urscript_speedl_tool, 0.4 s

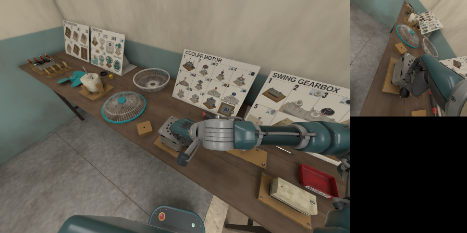R 14 437 250, -5 99 12, -68 -12 73, 0, tips 18 37 105, 18 58 108, 6 45 63, -10 42 56, -22 42 51. Base. Camera 555, 0 76 65, 100 0 0

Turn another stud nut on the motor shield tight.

speedl(in_tool([0.002, 0.001, 0.002, 0.00, -0.01, -0.38]), a=5)
rq_move(255)
set_thumb([-0.003, -0.031, 0.015])
set_index([-0.007, 0.030, 0.017])
set_middle([0.000, 0.000, 0.000])
set_ring([0.000, 0.000, 0.000])
set_little([0.000, 0.000, 0.000])
set_base([0.000, 0.000, 0.000])
